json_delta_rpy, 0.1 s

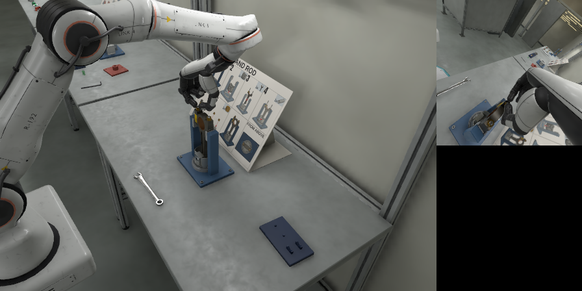R 642 115 214, -1 0 -100, -26 97 0, 0, tips 24 50 154, 26 78 157, 9 62 106, -14 58 94, -31 56 85. Base. Camera 127 -633 778, 49 62 -62, 78 -62 0

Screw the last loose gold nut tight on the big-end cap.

{"arm": {"rotation": {"roll": 0.0, "pitch": 0.1, "yaw": -0.9}, "thumb": {"thumb_x": 0.5, "thumb_y": 1.0, "thumb_z": -0.5}}}
